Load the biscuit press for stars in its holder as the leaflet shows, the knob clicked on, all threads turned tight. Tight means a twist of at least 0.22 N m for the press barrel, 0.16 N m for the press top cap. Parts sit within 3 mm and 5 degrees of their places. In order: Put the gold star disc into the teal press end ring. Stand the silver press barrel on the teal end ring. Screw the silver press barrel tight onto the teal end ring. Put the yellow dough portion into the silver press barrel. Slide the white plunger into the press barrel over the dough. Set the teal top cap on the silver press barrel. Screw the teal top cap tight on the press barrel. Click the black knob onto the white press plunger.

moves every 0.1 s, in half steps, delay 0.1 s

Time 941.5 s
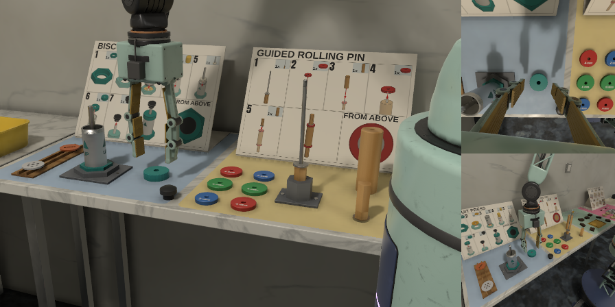C520 R458592505499600500591501458078e491401466

R499506498
R500500500500500500500
hold
hold
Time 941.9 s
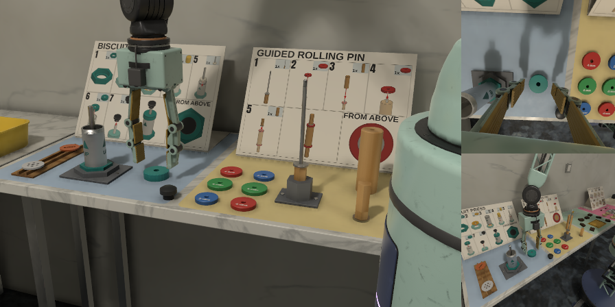C520 R458594505500600500592500460078e489403466

R502520499
R501538497
R502542499
R500526500
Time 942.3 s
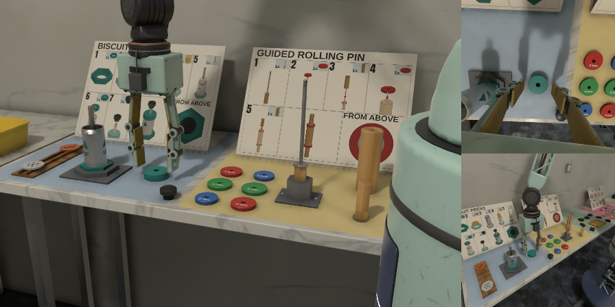C520 R458598505500600500592500460078e488406468

R500512500
hold
hold
R500500500500500500475
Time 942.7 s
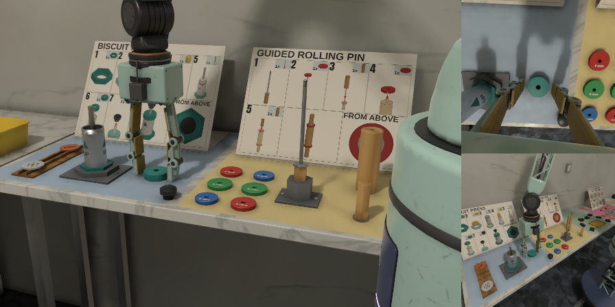C520 R458602505500600500592500460078e487408469

hold
hold
hold
hold
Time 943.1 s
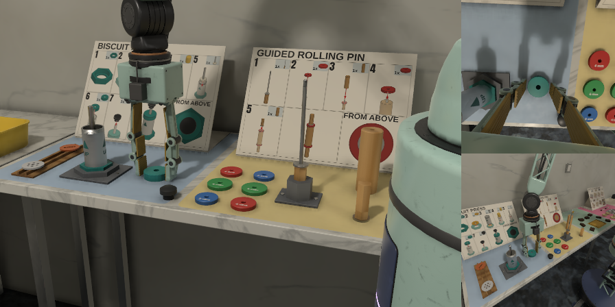C520 R458602505500600500592500460061e487408469

hold
hold
R500500500500500500492
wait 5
R500476500500494500500
R496448500500486500500
R484420502500476500500
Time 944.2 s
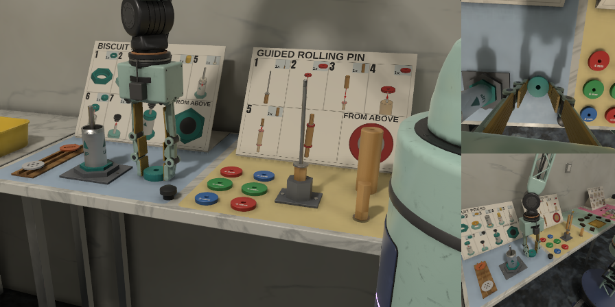C520 R458601505500600500592500461058e487407469

R468412506499468498500
R456408509499462498500
R449408508499460498500
R447410508498460501500
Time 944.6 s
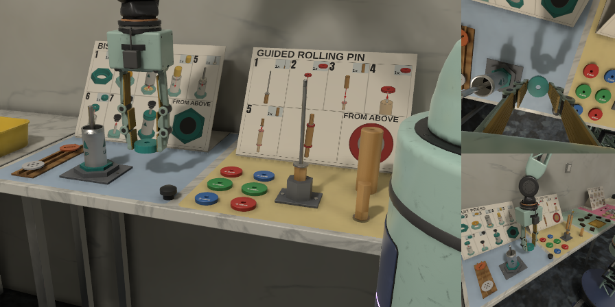C520 R452583505500600501598500482058e490396460

R445410509498460501500
R442412511498460501500
R438418512500458500500
R428428514500458500500
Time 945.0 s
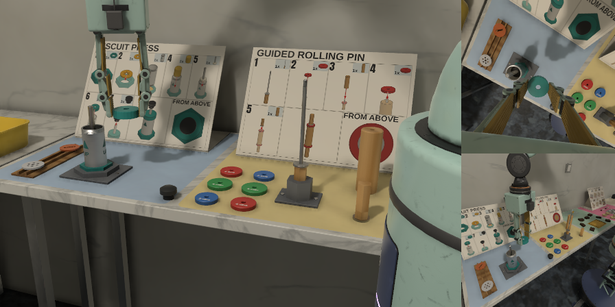C520 R441564507500600500599500512058e491388453

R422444515500458500500
R425486513501460502500
R441524509499464503500
R466540507502476504500
